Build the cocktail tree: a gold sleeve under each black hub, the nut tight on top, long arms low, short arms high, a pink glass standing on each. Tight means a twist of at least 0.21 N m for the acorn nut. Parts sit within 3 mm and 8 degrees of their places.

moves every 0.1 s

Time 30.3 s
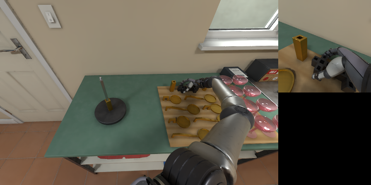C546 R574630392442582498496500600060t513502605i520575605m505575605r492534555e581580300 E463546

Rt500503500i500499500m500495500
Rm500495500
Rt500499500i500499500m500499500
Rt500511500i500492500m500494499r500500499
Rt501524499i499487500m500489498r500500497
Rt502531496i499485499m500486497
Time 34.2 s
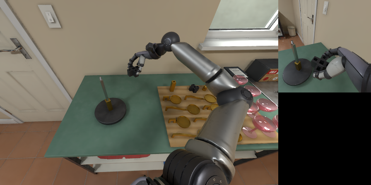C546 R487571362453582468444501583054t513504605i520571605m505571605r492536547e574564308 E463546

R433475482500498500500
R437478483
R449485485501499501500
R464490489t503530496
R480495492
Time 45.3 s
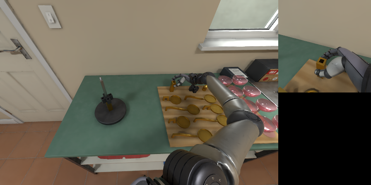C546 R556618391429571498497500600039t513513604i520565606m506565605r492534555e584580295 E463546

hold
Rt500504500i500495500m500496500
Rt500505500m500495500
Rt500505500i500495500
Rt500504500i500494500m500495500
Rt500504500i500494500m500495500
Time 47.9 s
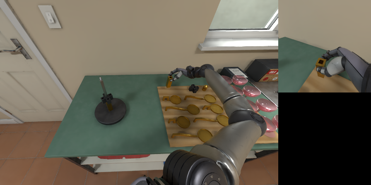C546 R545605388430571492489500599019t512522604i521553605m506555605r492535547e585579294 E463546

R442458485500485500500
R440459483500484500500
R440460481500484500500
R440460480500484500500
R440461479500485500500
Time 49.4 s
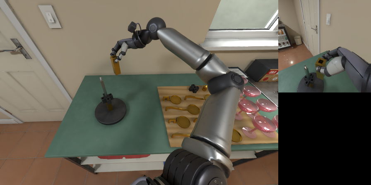C546 R469554358442571460443501582019t515522604i520553606m505554605r492536547e564553314 E463546

R470482484
R484490491
R493495495
R497498498t502529489m500490496
hold
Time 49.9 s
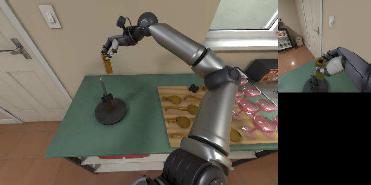C546 R463551355442570459442500582019t515522605i519554606m505553605r492536547e560549315 E463546

hold
hold
hold
Rt502529489
hold
R501499498
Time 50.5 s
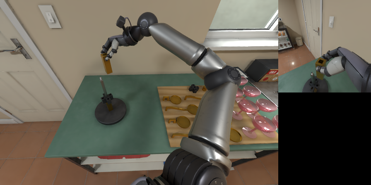C546 R463551355442570459442500582019t514522605i519553606m505554605r492536547e560549315 E463546

hold
hold
Rt502528489
hold
hold
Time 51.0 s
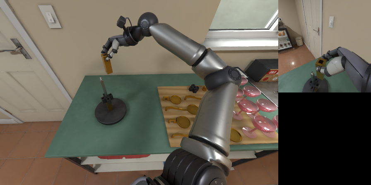C546 R463551355442570459442500582019t513522605i519553606m505554605r492536547e560549315 E463546

R489499492
R480499485e493498503
R475501481
R477503483500500501500
R486503489
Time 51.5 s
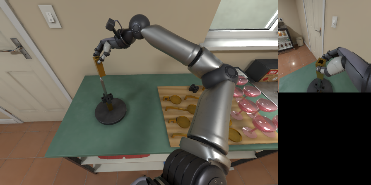C546 R455551349442570459443500582019t513522605i519553606m505554605r492536547e558548316 E463546

R493501494
R498500497
Rt501528489
hold
hold
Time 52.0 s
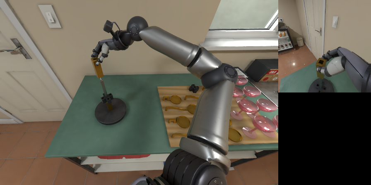C546 R454552348441570459443500582019t511522604i519553605m505554605r492536547e557548316 E463546

hold
R499500499500499500500
R499502499
R499504499t505528489
R499505499
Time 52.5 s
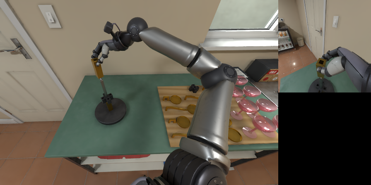C546 R454553348442570459442500581019t511522604i519553605m505555605r492536547e557548316 E463546

R500505499
R500506499
R499508499
R499510500
R499500500500500500500
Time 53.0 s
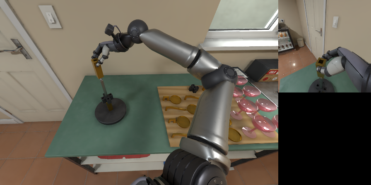C546 R454553349441569459442498581019t513522604i520553605m505555605r492536547e558549317 E463546

hold
hold
hold
hold
hold
R499500499500500499500
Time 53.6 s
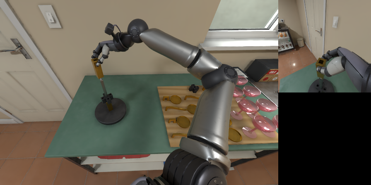C546 R454553349441569459442498581019t512522604i520553605m505555605r492536547e558549316 E463546

R499499499499501498500
R498498500
R498499500
R498502500
R499504499
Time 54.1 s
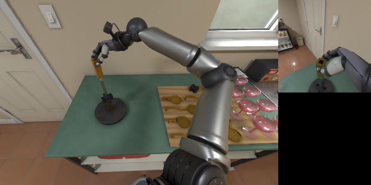C546 R454553349442570459443500582019t512522604i519553605m505554605r492536547e557548316 E463546

R500506499
R500508499500500499500t504528489i498482492
R499510499
R499500500500500500500
R498499500500500499500
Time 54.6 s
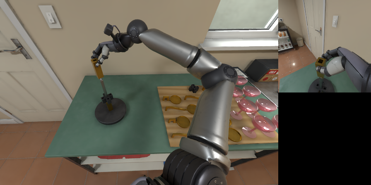C546 R454554349441570459443499582019t514522605i522553605m505554605r492536547e557548317 E463546

hold
hold
R499499499500500500500
hold
hold
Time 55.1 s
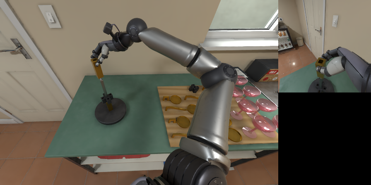C546 R454553349442570459443500582019t514522605i522553605m505554605r492536547e557548316 E463546

R499499498
R499498497
R499499497
R499501498
R500504499
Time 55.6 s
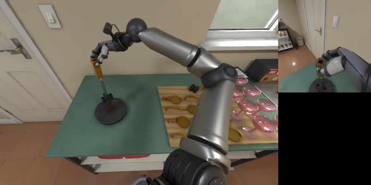C546 R454553348441570459443500582019t513522604i522553605m505555605r492536547e557548316 E463546

R500506499
R499508499
R499510499i495481492
R499500500500500500500
hold
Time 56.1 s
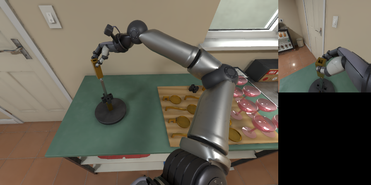C546 R454554348441569459443499582019t514522605i518553605m505554605r492536547e558549316 E463546

hold
R499497499500500500500t502528489i500482493
hold
hold
hold
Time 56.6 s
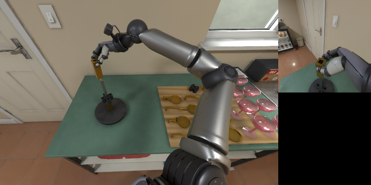C546 R454554348441569459443500582019t514522605i520553605m505554605r492536547e558548316 E463546

R500498498500499499500
R501497497
R501498497
R501502498
R500504499
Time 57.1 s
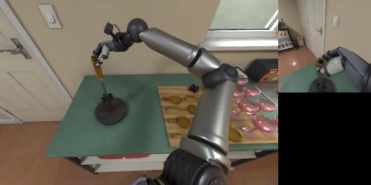C546 R455553348442570458442500581019t513522604i520553605m505554605r492536547e558548316 E463546

R499506499
R499505499
R500505499
R500505499
R500505499t502528489i497481492
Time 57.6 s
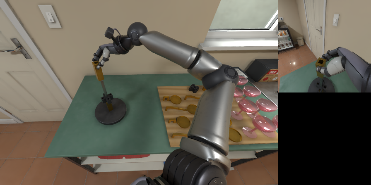C546 R455556348442570458442500581019t513522604i520553605m505554605r492536547e558549316 E463546

R499505499
R499505499
R500507499
R500508499
R499508500
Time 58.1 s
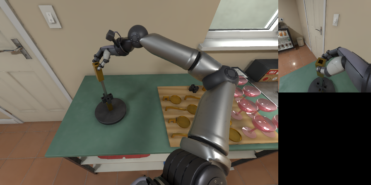C546 R455557348441570459442499581019t513522604i522552605m506554605r492536547e559550316 E463546

R499500500500500500500
hold
hold
R498500499500500499500
hold
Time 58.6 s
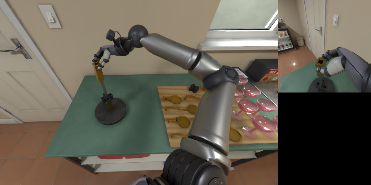C546 R455557348441569459442499582019t513522604i522552605m505554605r492536547e559550316 E463546

hold
hold
R500499501
R499499502
R499500502
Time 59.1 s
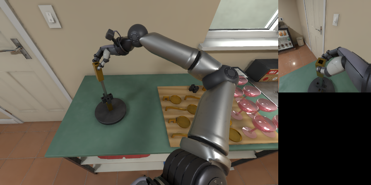C546 R455557348442570459442500581019t513522604i522552605m505554605r492536547e559549316 E463546

R499502501
R499504501
R499506500
R499508500
R499509500
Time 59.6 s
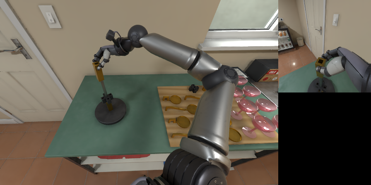C546 R454557349441569459442499581019t514522605i522552605m505554605r492536547e559550316 E463546

R499509501499500499500t502528489i495480491
R499500501500500499500
hold
R498500500500500499500
Rt501528489i497481492
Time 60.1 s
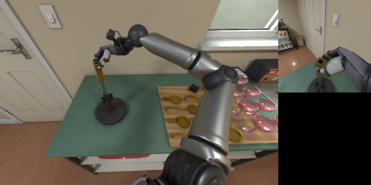C546 R455557349441570459442499582019t515521605i520553605m505554605r492536547e559549316 E463546

hold
hold
R499501499500499500500
R498501499500496499500
R497501498500493499500
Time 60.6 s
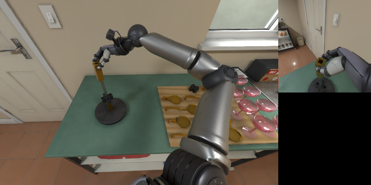C546 R454557349442570458441500581019t514521605i521552605m505554605r492536547e558549316 E463546

R497501498500492500500
R498501499500492500500
R499502499500494500500
R500501499500496500500t500529489i495480491m500490496
R500501499500497500500
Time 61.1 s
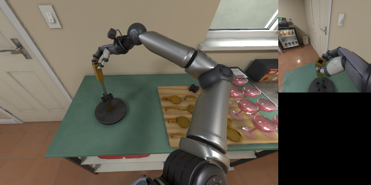C546 R454557348447570452433500574019t514521605i519553605m505554605r492536547e556550317 E463546

R500502500500497500500i497481492
R499503500500497499500t502528489i502483494
R499503500500496499500
R499502500500494499500
R498501501500492500500t501528489i500482492
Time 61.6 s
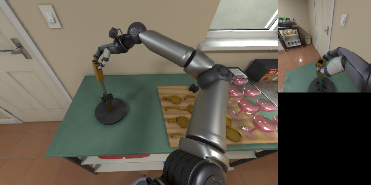C546 R454557349449570449429500571019t513522604i518553605m506554605r492536547e555550318 E463546

R497502501500492500500
R497502500500493500500
hold
Rt500528489i497481492m499491496
R498501500500499500500
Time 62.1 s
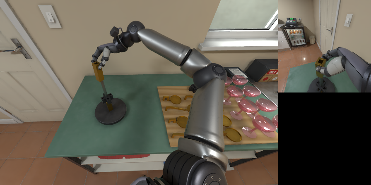C546 R454557349454569445423500564019t514521604i520552605m506554605r492536547e552550319 E463546

hold
hold
hold
R499501499501501500500
R498501499501504500500
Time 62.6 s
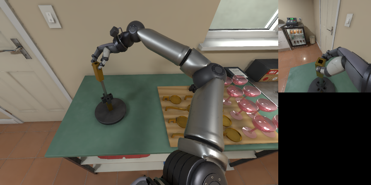C546 R454557349454570445424500564019t514521604i521552605m506554605r492536547e552550319 E463546

R498502499500507500500
R499502499500508500500
R500501499500508500500
R500501499501506500500
R499502499501504500500
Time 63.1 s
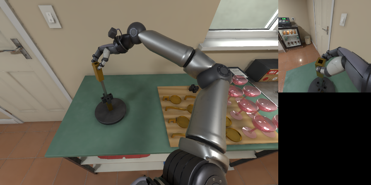C546 R454557349448570450431500572019t513521604i521552605m506554605r492536547e555549318 E463546

R499502499500503500500
R499502500500503500500
R500501500500503500500
R500501500501504500500
R500502500501506500500
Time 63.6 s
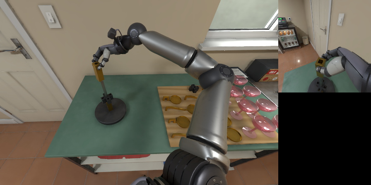C546 R454557349446570453434500576019t513521604i521552605m506554605r492536547e556549317 E463546

R499502501500507500500
R498502500500508500500
R498501500500508500500
R498501499501506500500
R498501499501504500500
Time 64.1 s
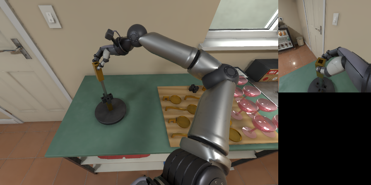C546 R454557349441570459443500582019t513521604i521552605m506554605r492536547e558548316 E463546

R498502499500503500500
R498502500500503500500
R499501500500503500500
R499501499501504500500
R500502498501506500500
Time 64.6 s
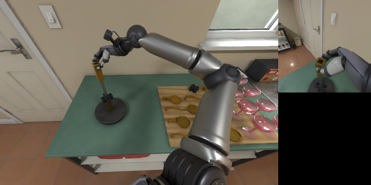C546 R454557349440570462447501585019t513521604i521552605m506554605r492536547e559548315 E463546

R500502498501507500500
R501501499500508500500
R500501500500509500500t502528489i495481491
R500501500500509500500
R499502500500507500500i497481492m499490496
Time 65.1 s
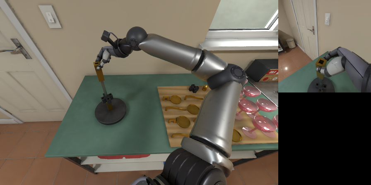C546 R455558349435570470458501591019t513521604i514552604m505553605r492536547e561547314 E463546

R499502500500504500500i502484494
hold
R499500499
Rt502528489i501482493
hold
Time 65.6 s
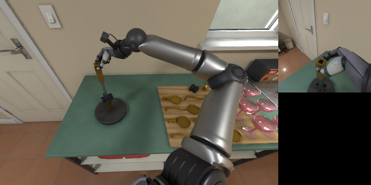C546 R455558349434570471460501592019t513521604i518553605m507554605r492536547e561547314 E463546

R499497499501495500500
R498491500501485500500
R497489500501480501500t501528490i497481492
R497491500501484501500
hold
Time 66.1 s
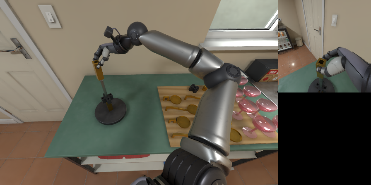C546 R454555348441570459443500582019t511521604i517553605m507554605r492536547e559547315 E463546

hold
Rt503528489i500482493
hold
hold
hold
R500501499
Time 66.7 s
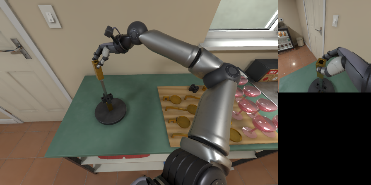C546 R454555348441570459442500582019t511521604i518553605m507554605r492536547e558547315 E463546

R500503499
R499504499
R499505499
R499505499t504528489m498490495
R499506500
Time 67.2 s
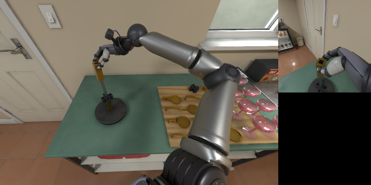C546 R454557348441570459442499582019t511522604i518553605m506554605r492536547e559548315 E463546

R499506500
R500507500
R500508499
hold
R499499500500500500500
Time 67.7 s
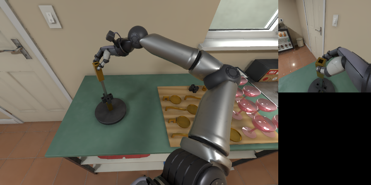C546 R454557349440569460443498582019t514522604i519553605m506554605r492536547e559549316 E463546

R499499500500500499500
hold
hold
R499500499
hold
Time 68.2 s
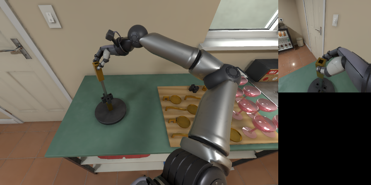C546 R454557348441570459443499582019t513522604i519553605m505554605r492536547e559548315 E463546

R499498499
R499492499t501527490i498481492
R499487499
R499484499
R499487498
